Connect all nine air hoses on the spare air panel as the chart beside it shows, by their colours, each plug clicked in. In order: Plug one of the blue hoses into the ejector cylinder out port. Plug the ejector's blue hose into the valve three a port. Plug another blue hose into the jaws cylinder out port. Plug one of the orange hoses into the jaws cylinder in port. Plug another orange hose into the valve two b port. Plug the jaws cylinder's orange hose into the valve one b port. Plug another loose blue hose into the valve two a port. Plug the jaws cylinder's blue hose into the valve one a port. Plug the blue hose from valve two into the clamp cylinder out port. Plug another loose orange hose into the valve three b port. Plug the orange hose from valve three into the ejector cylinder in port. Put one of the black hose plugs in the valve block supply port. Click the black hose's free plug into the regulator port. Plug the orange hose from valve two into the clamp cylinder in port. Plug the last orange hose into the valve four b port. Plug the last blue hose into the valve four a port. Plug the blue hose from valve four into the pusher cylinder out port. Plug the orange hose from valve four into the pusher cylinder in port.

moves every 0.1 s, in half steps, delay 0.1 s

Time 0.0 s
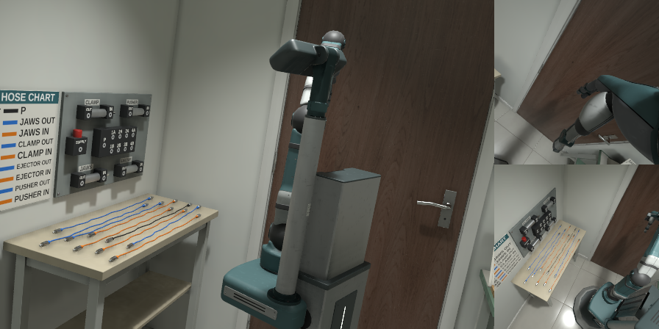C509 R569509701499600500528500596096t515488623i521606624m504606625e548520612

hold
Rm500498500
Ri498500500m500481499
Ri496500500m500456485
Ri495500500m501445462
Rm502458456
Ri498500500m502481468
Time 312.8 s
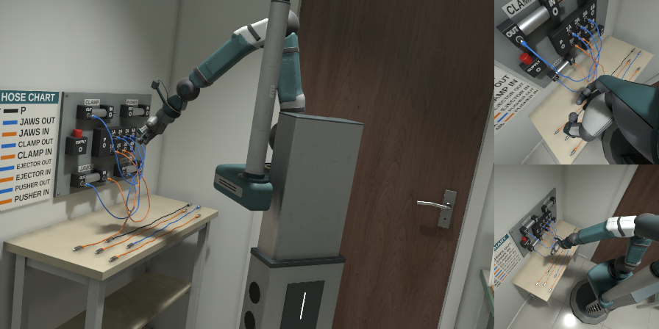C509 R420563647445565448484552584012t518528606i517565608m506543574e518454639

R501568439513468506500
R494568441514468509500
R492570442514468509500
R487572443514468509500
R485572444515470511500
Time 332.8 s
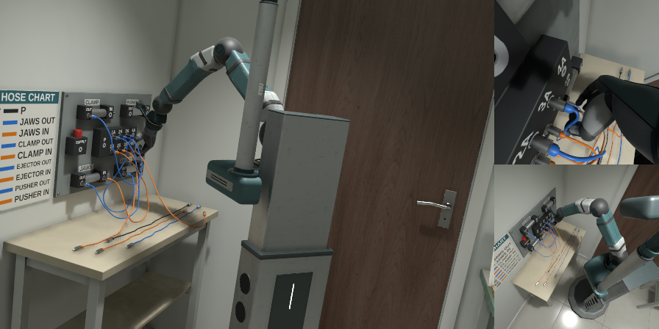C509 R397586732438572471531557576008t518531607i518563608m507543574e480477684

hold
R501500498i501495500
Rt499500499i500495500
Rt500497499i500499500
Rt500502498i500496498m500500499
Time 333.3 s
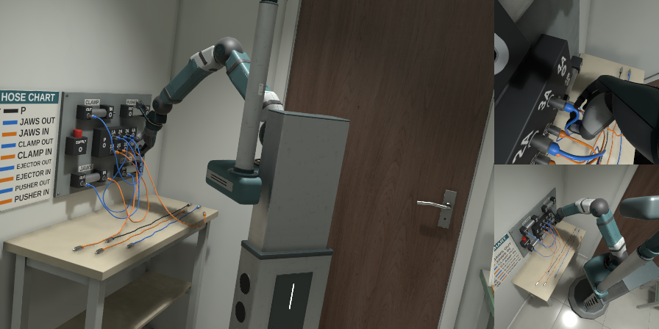C509 R398586732438572471531557576002t518533606i518557608m507543574e480477684

Rt501507497i502493496m500500497
Rt501510496i502491495
Rt501508496i501493496m500500497
Rt500505498i500495498m500500497
Rt500503498i500496498m500500497
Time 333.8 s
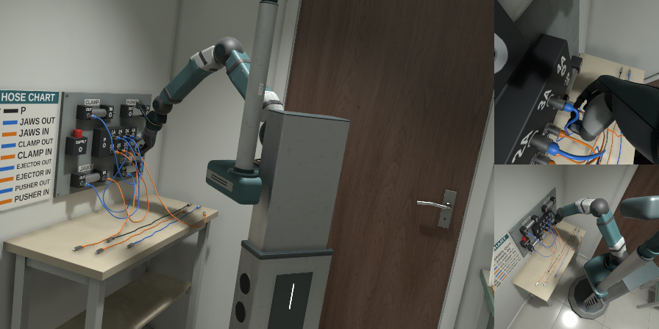C509 R398586732438572471531557576000t517535606i519556607m507544570e480477684

R499498502t501503499m500500497
Rm500500497
R497498503m500500497
R493498502t501504498i501495497m500500497
R493498502t501506498i501494497m500500497
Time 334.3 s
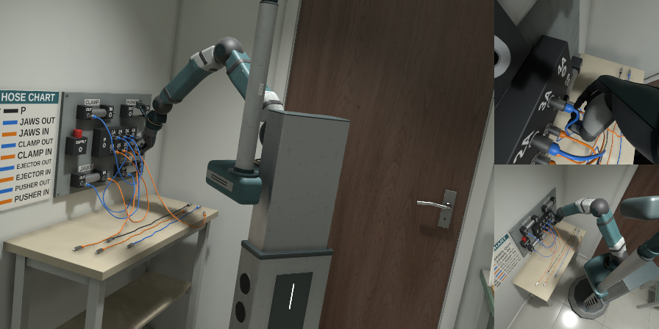C509 R397585732438572471531557576000t517535606i519556608m507544566e480477684

R491498503t502507497i502493496m500501498
Ri502492496
Rt503508496i502491495m500501499
Rt502508496
hold
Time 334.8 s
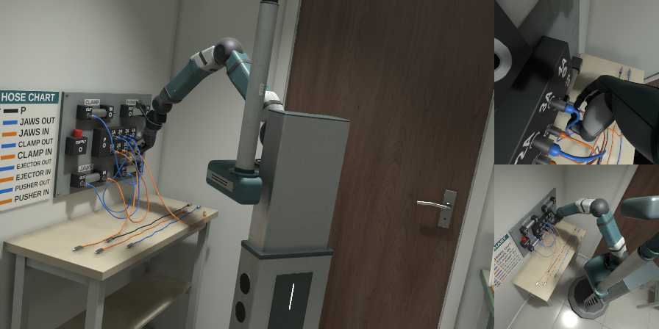C509 R397585732438572470531558575000t517535606i520556608m507545563e480478684

Rt502511495i501488493
R489498503t503515491i502484489
R485496501t503516491i502483489
R480494502
R480496504
R479498506t504517491
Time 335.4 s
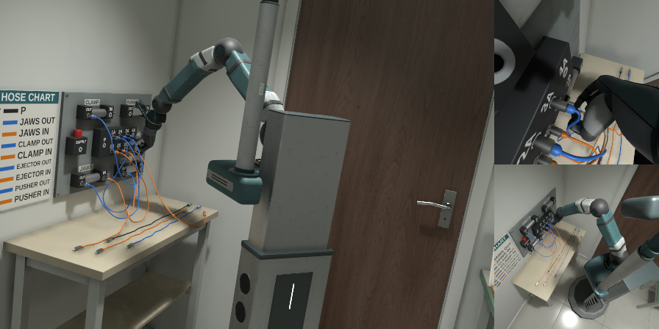C509 R397585732438572470531558575000t516536605i518556608m507545563e480478684

R477498505
R489500503
R491500501
R493500502
hold
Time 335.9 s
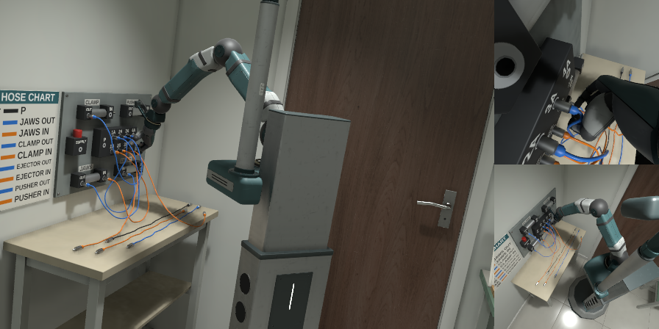C509 R396585733437572471531558575000t516537606i518557608m507545563e480478684

hold
hold
R501500498
R508500496t503514492i503485490
Rt502512493i503486491
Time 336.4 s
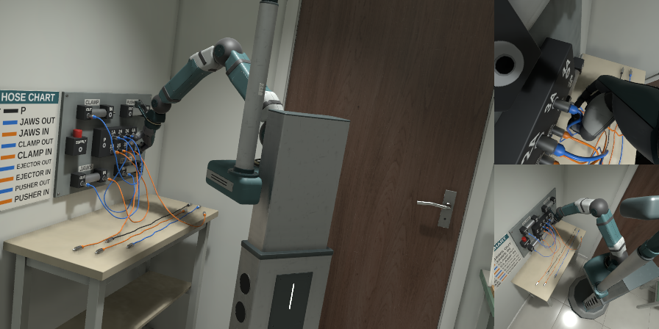C509 R396585732437572471531557576000t517537606i519556609m507545563e480478684

Rt502511495i503488493
Rt501511494i502487492
Ri503488493
Rt501511494
Rt501507496i502493495m500499502
Rt500499499i500502498m500499506
Rt500493500i499509499m500497509
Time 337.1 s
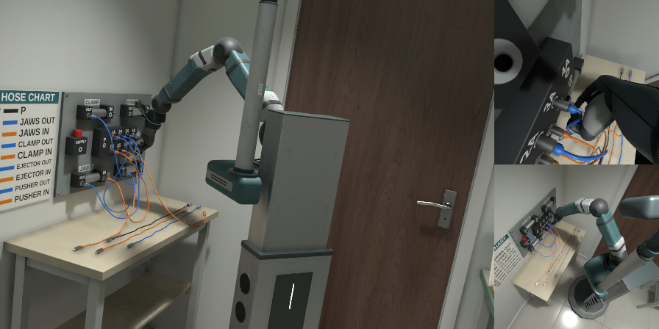C509 R396585732438572471531557576000t518536606i519556609m507544564e480478684

Rt499492501i498510500m500498508
Rt500492501m499500506
hold
hold
hold
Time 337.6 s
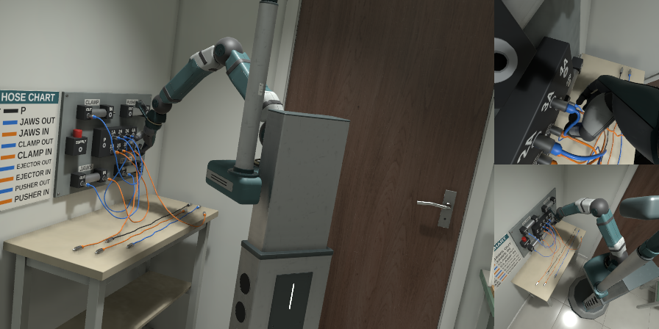C509 R397585732438572471531558576012t518528607i517566608m506543574e480477684

Ri500499500
R502502501
R514500496t499500500
R528498492500502500500
R542494489
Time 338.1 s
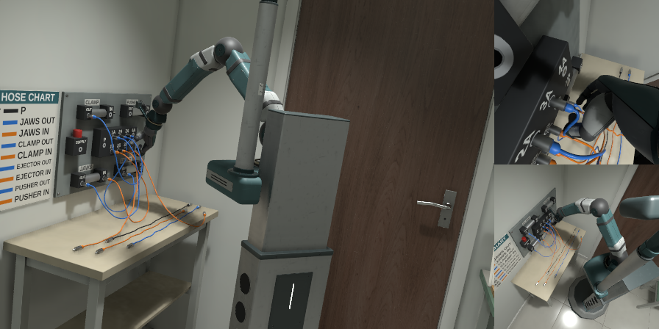C509 R399585731438572471531557576012t517527607i517566608m506543574e482476683

R556494485500502500500t500501500
R573494476503500499500
R585494467503496497500
R580496462508484496500
R566500459513472494500
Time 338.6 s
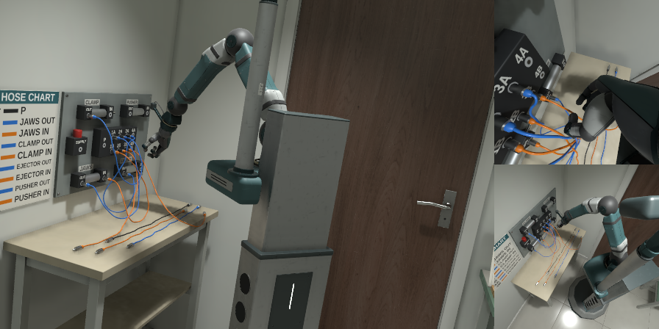C509 R417584725439574471530555578012t517528607i517566608m506543574e493466677

R554504457513466492500
R547506455513466492500
R537506451513466494500
R530508449513466494500
R522510448511466493500
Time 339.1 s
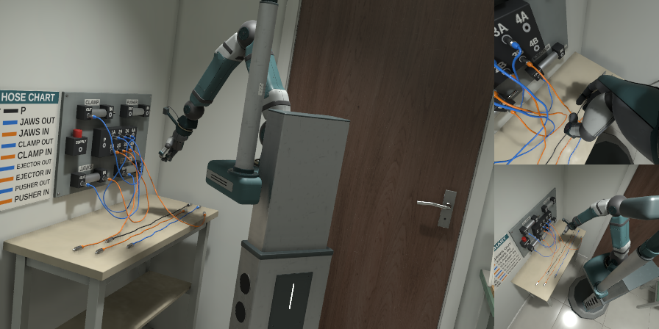C509 R431585712453581464506543590011t517528607i517566608m506543574e500461671

R517512449511466493500
R513512449510466495500
R508512450510466495500
R505512449512466496500
R500514449512464496500
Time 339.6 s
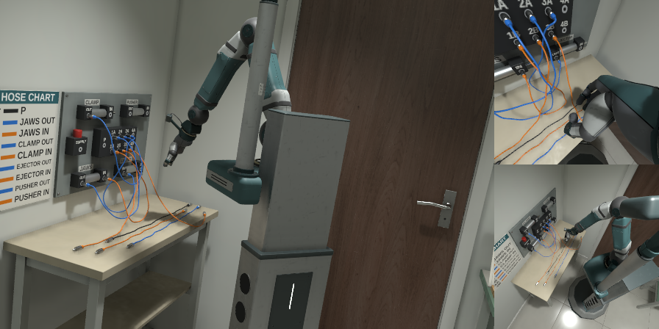C509 R436589699470587461478533592011t517528607i517566608m506543574e501460667

R498514449510466495500
R496514450509466497500
R496514450511466497500
R495514452511466497500
R493514451511466497500
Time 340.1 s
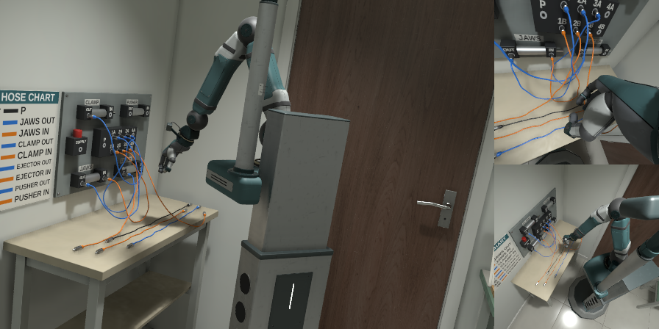C509 R437593686486592464450525583011t517528607i517566608m506543574e498460664

R491514451509466497500
R491514451511466497500
R491514453511466499500
R491514453511466497500
R491514453511466497500
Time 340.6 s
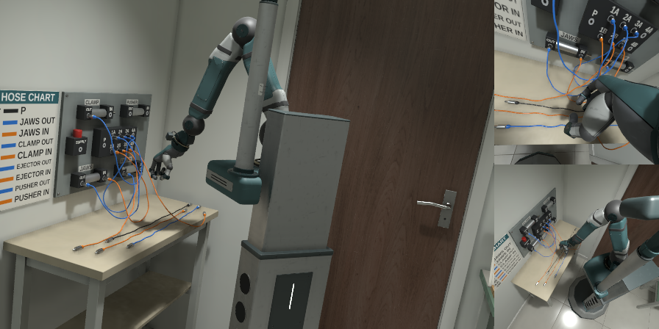C509 R435597674499596472426518564011t517528607i517566608m506543574e493462661

R489514452511466499500
R489514452511466499500
R489514452511466499500
R491516453513466500500
R491516453512466502500
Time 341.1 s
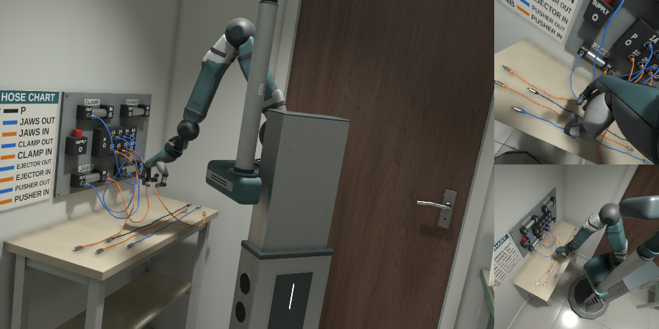C509 R433601662508598484409514538011t517528607i517566608m506543574e487464657

R491514453512466502500
R491514453513466500500
R491514451513466500500
R493516451512466502500
R495516452512466502500
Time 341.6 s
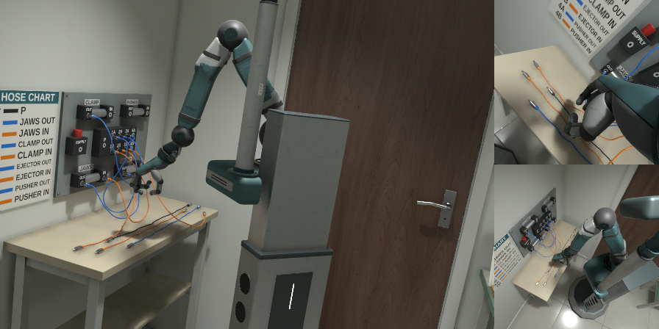C509 R431605651510599499401510507011t517528607i517566608m506543574e482467651

R498514451510468501500
R502514450509470503500
R513512456506478502500
R519510462502486501500
R514506477
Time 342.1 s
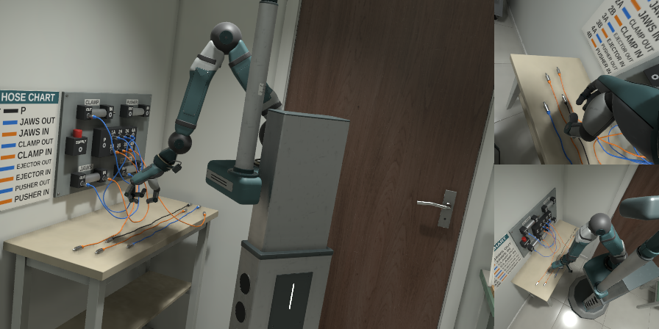C509 R432609640507599509402509482011t517528607i517566608m506543574e479469645

R505502491500498500500
hold
hold
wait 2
B500500495
B500500485
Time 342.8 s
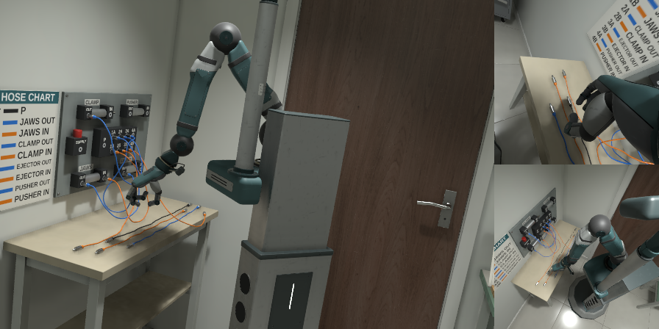C509 R433610638507599509402509480011t517528607i517566608m506543574e479469644

B500500473
B500500463
B500500454
B500500446
R501500503 B500500438
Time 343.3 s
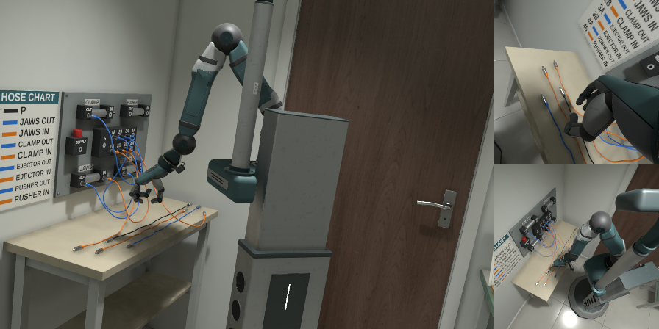C509 R434610649508599509401509491011t517528607i517566608m506543574e480469651

B500500432
B500500427
B500500423
B500500422
B500500421
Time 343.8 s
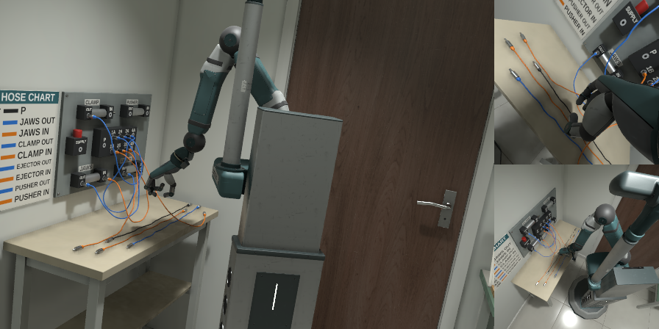C509 R442610679510599506402509520011t517528607i517566608m506543574e488469668

B500500423
B500500426
B500500430
B500500436
B500500442
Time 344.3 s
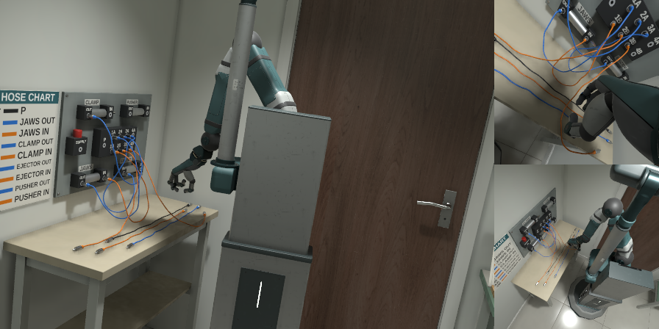C509 R456610702511599503411509544011t517528607i517566608m506543574e496469678

B500500451
B500500460
B500500470
R498498499 B500500481
B500500491
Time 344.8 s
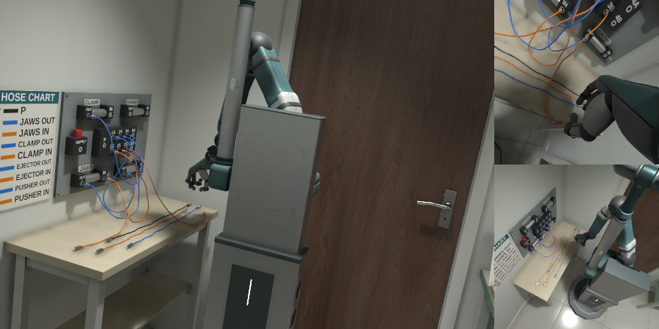C509 R470610715512599501420509560011t517528607i517566608m506543574e505469685

R499500497 B506500498
B518500501
B532500501
B544500500
B553500500
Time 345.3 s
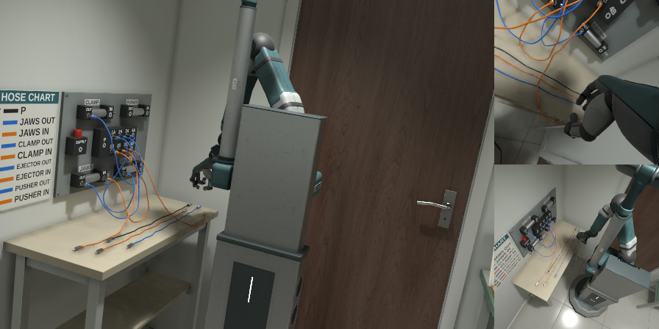C509 R473610725512599501421509560011t517528607i517566608m506543574e510469697

B558500500
B558500500
B554500500
B547500500
B536500500
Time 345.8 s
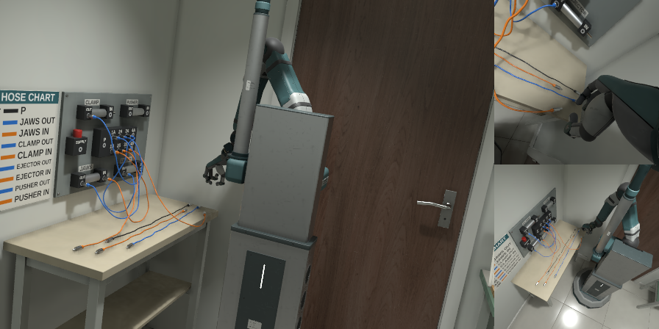C509 R484610754512599501421509560011t517528607i517566608m506543574e520469725

B522500500
B508500502
B500500510
R501498498 B498500523
B500500538
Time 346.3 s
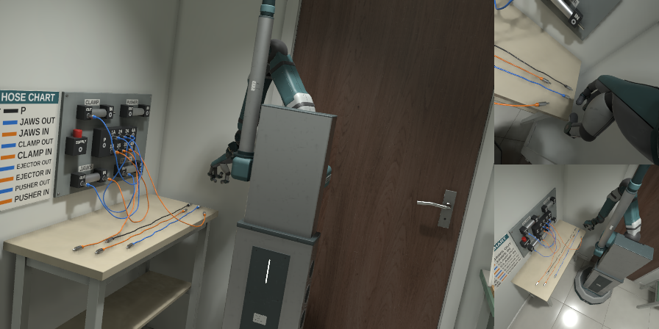C509 R485610759512599501420509559011t517528607i517566608m506543574e520469729

R500500500 B500500551
B500500561
R499500497 B500500568
B500500571
R500500500500500500500 B500500572
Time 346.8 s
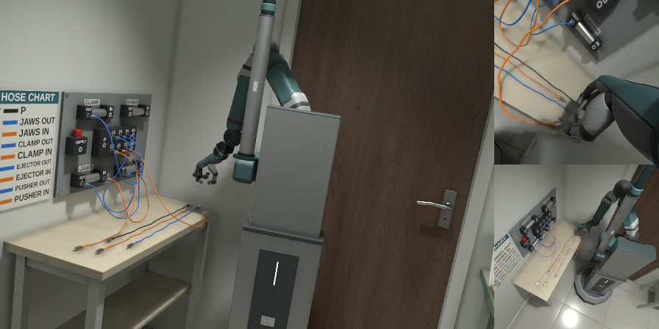C509 R469610742511599503409509540011t517528607i517566608m506543574e509469720

B500500569
R500500500 B500500565
B500500557
B500500546
B500500532
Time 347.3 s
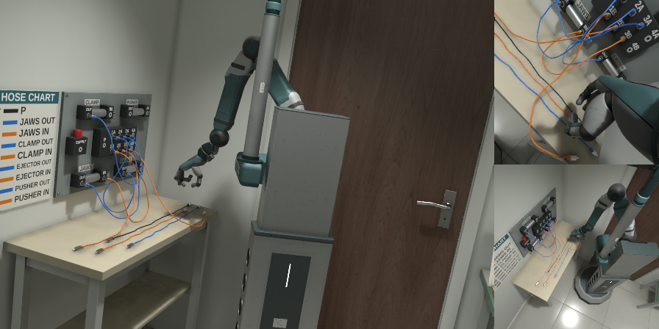C509 R457610720510599506402509517011t517528607i517566608m506543574e501469709

R502500501 B500500518
hold
R501498503
hold
R500500500
